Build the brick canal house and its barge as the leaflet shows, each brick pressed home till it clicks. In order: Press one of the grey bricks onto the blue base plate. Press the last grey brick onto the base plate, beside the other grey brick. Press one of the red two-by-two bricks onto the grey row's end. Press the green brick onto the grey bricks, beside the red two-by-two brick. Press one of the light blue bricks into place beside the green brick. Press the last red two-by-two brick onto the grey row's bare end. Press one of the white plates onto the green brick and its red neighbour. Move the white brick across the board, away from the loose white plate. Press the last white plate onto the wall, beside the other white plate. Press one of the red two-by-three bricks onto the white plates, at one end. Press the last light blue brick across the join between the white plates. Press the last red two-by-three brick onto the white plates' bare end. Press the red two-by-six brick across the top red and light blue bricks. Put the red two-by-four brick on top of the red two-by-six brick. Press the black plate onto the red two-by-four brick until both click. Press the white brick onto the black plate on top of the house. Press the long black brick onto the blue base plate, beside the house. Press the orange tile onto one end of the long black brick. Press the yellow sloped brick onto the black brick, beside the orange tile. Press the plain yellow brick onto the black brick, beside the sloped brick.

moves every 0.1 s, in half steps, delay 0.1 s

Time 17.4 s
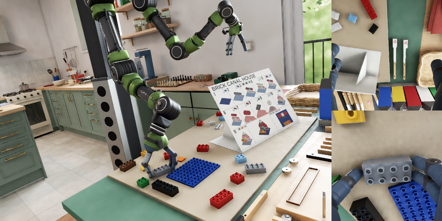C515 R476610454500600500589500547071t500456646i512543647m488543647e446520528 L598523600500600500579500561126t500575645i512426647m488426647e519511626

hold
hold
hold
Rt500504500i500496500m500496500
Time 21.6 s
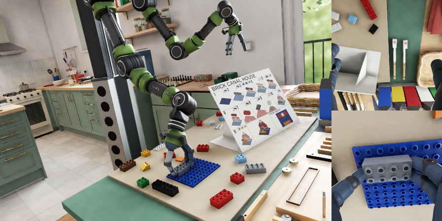C515 R495608448501600501571499570057t500464644i512538646m488538646e457515519 L598523601500600500579500561126t500575645i512426647m488426647e519511626

R495516504
R495506504
R495504504
hold
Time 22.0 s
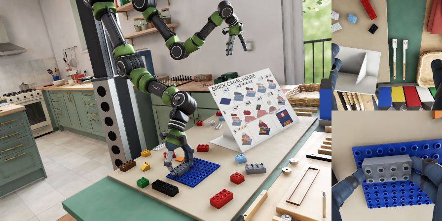C515 R495608448501600502571498570057t500464644i512538646m488538646e457515519 L598524600500600500579500561126t500575645i512426647m488426647e519511626

hold
hold
hold
Rt500520496i500483497m500483497
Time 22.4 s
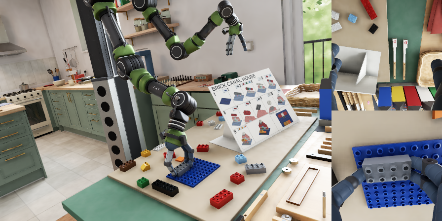C515 R495608448501600502571498570057t500464644i512538646m488538646e456516520 L598523600500600500579500561126t500575645i512426647m488426647e519511626

Rt500507499i500494499m500494499
Rt500499500i500501500m500501500
Rt500498500i500502500m500502500
Rt500497500i500503500m500503500
Rt500496500i500504500m500504500
Rt500492501i500506500m500506500
Rt500491501m500506500
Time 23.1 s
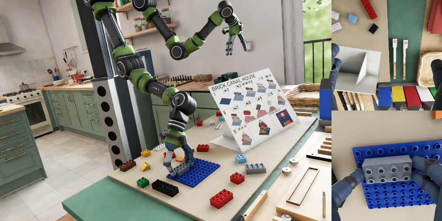C515 R495608448501600501571498570065t500460644i512542646m488541646e456516520 L598523600500600500579500561126t500575645i512426647m488426647e519511626

Rt500495501i500506501m500506501
R499502504t500499501m500506501
R499498504
R501470502i500499500m500499500
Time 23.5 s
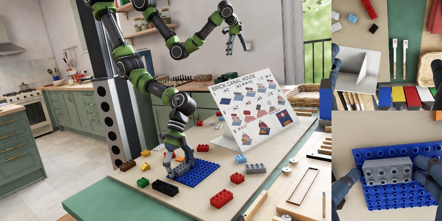C515 R494609448501600502571498570077t500453645i512547647m488547647e456516520 L598523600500600500579500561126t500575645i512426647m488426647e519511626

R499448503t500505500i500497500m500496500
R499450503t500508500i500494500m500494500
R497472503t500508500i500494500m500494500
Rt500497500i500499500m500499500
